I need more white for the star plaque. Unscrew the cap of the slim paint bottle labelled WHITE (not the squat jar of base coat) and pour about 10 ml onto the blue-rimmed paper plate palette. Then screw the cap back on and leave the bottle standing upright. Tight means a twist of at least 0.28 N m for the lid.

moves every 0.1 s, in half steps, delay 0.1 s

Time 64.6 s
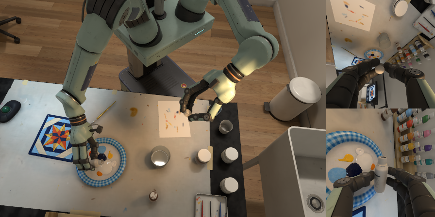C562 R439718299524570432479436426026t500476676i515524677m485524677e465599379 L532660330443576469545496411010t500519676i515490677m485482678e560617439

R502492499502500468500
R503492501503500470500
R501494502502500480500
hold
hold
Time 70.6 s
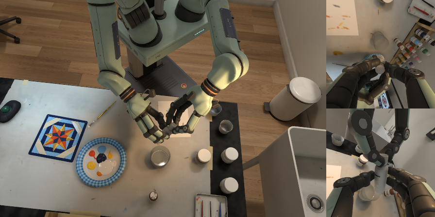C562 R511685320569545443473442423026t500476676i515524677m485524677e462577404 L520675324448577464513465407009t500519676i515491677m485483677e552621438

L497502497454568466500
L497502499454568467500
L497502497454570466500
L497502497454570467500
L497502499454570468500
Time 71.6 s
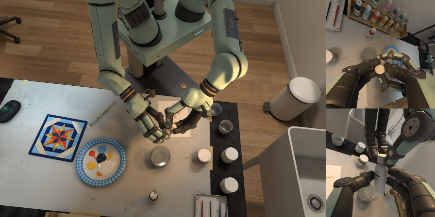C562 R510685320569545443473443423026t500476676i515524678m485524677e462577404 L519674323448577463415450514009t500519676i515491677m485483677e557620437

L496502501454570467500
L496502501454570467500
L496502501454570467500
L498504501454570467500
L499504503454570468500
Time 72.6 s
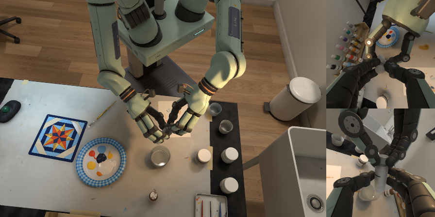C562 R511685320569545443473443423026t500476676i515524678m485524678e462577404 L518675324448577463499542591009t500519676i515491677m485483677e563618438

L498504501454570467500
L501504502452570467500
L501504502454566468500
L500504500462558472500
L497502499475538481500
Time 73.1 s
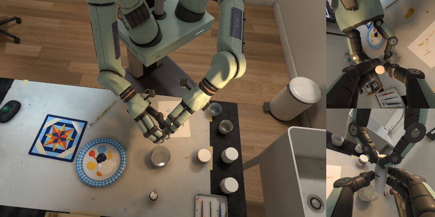C562 R511685320569545443473442423026t500476676i515524678m485524677e462577405 L519675325448577463559564550009t500519676i515491677m485483677e566619438

hold
L498502501
hold
hold
hold
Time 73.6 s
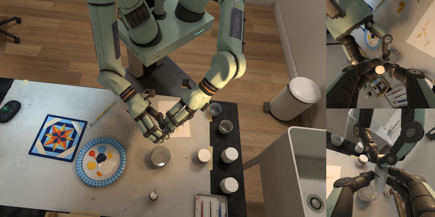C562 R510685320569544442473442423026t500476676i515524678m485524677e462577405 L519675324448577463564564544009t500519676i515491677m485483677e566619438

hold
hold
hold
hold
hold
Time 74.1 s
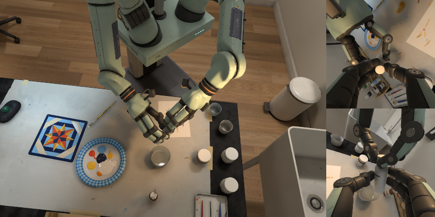C562 R510685320569544442473442423026t500476676i515524678m485524677e462577405 L519675324448577463564564544009t500519676i515491677m485483677e566619438

hold
L498502501492514494500
L501500502484526488500
L501500502481528487500
L500500500484524488500
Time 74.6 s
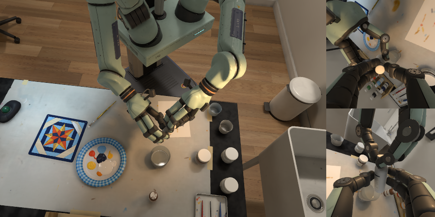C562 R511684320569544442472442423026t500475676i515524677m485523677e462577405 L519675325448577463572563529009t500519676i515490677m485483677e567619438

L500500500489516491500
L498502501492510494500
hold
L500500500497504499500
Rt500532485m500478492
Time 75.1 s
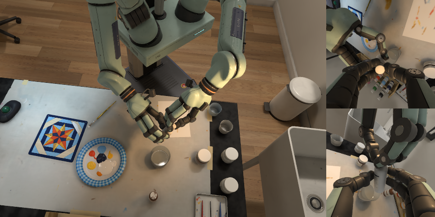C562 R511684320569544442472442423026t500475676i515523677m485523677e462577405 L519675325448577463576561520009t500519676i515490677m485483677e568618438

hold
hold
hold
L497500499
hold
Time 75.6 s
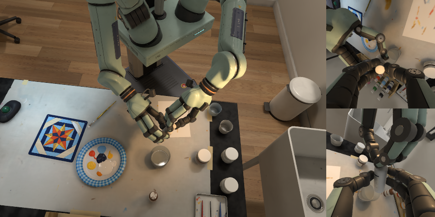C562 R511684320569544442472442423026t500475676i515523677m485523677e462577405 L519675325448577463576561520009t500519676i515490677m485483677e568619438

hold
Lt500472486m500527488
hold
hold
hold
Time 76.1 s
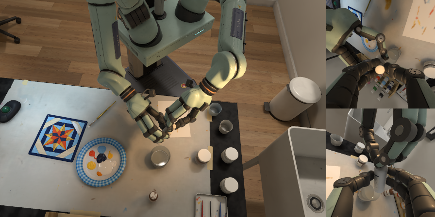C562 R511684320569544442472442423026t500475676i515523677m485523677e462577405 L519675325448577463576561520009t500519676i515490677m485483677e567619438

hold
L498500501497504499500
L500500500494510495500
L500500500489516491500
L498500501489516493500
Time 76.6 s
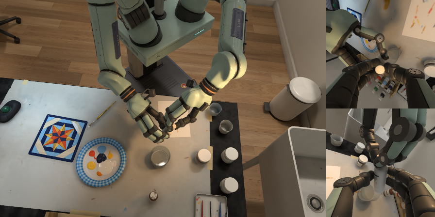C562 R511684320569544442472442423026t500474677i515523677m485522676e462577405 L519675325448577463579560514009t500519676i515490677m485483677e568619438

L498500501492512494500
Rt500533484i500477492m500480494
L501500497
hold
hold
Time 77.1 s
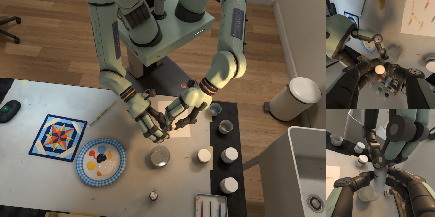C562 R511684320568544442472442423025t500475677i515523677m485522676e462577405 L519675325448577463580559509009t500518675i515490677m485483677e568619438

hold
hold
hold
hold
Lt500474488i500515493m500524489
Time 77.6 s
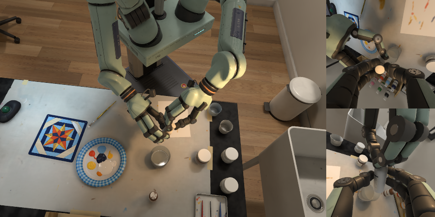C562 R511684320568544442472442423025t500475677i515523677m485522676e462577405 L519675325448577463580559509009t500518675i515490677m485483677e568619438

Lt500488495i500507497m500511496
Lt500501500i500501500m500501500
Li500500499m500499500
Li500500499
Lt500500499m500499500
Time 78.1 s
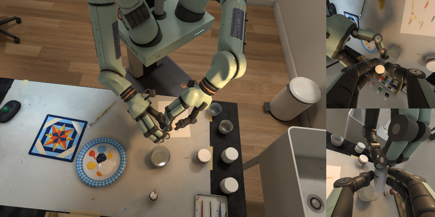C562 R511685320569545443473442423025t500476676i515524678m485523677e462577405 L519675325448577463581558508014t500521676i515487677m485482677e568619438

Lt500501500i500500499m500498500
Lt500505500i500495500m500494500
Lt500511500i500486500m500489500
Lt500513501i500479501m500484500
Ri500475490m500477492 Lt500512500i500475500m500486500
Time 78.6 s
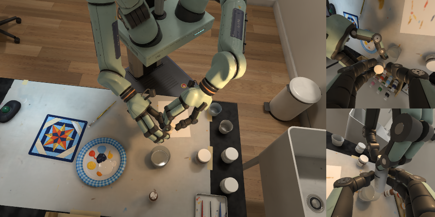C562 R511684320569545443473442423025t500476676i515524678m485524678e462576405 L519675325448577463581558508036t500531676i515474677m485471678e568619438

Lt500511500i500485500m500489500
Lt500511500i500491500m500491500
Lt500512500i500493500m500490500
Lt500512501i500491501m500489501
Lt500509500i500492500m500491500
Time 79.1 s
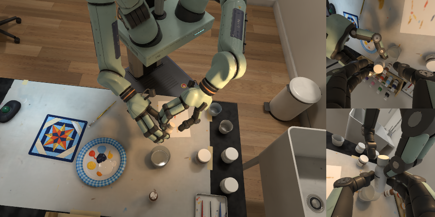C562 R511684320569545443473442423025t500476676i515524678m485524678e462577405 L519675325448577463581558508071t500549676i515455678m485455678e568619438

Lt500504500m500494500
Lm500495500
Lt500499500i500499500m500495500
hold
L501498502
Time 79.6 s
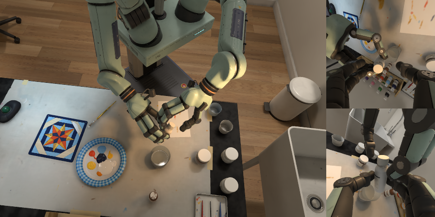C562 R511684320569545443473443423025t500476676i515524678m485524678e462577405 L519675325448577463581558508080t500552677i515450678m485450678e568619438

L504492505
L511484507m500496501
L519472513m500500501
L528462521m500502500
L536452535m500503500
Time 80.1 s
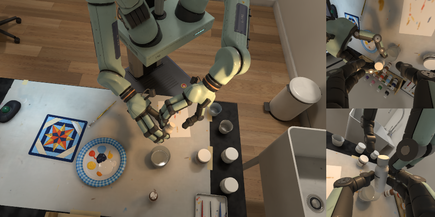C562 R511684320569545443473443423025t500476676i515524678m485524678e462577405 L523670327448577463581558508081t500552677i515450678m485447678e571613441

L541450550
R501500491501500497500 L540454565
R502500479503498495500 L535464577
R500504462508498491500 L529474577
R499506446511498488500 L525482572
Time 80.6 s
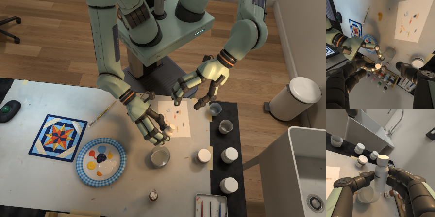C562 R511685316571544445472446421025t500476676i515524678m485524678e464579401 L532659345448577462581558508080t500552677i515450678m485449678e583594458

R490512430516496484500 L522486562e521454552
R476520417519496479500 L518490551
R462530420522496476500t500530486m500475491e511578415 L513492540
R451540432521494474500 L510494530
R443548447521494474500 L506496519
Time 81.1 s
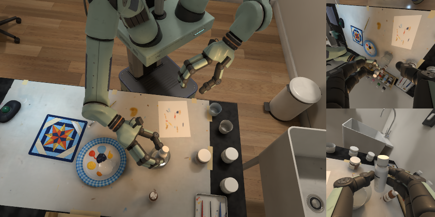C562 R504691296581538457468467411025t500476676i515524678m485524678e467596381 L537656357448577463581558508080t500552677i515450678m485449678e588585469

R437556459521496474500
R436562470521496472500
R441568479519496473500
R448568489517496476500
R461566496514496479500
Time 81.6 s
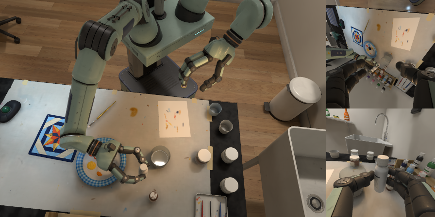C562 R489708289591525467468493406025t500476676i515524678m485524678e455625366 L537656358448577463581558508080t500552677i515450678m485449678e589584470

R472560498508498485500
R483552499
R491538499499500498500
R496528499
R498518501e505514496
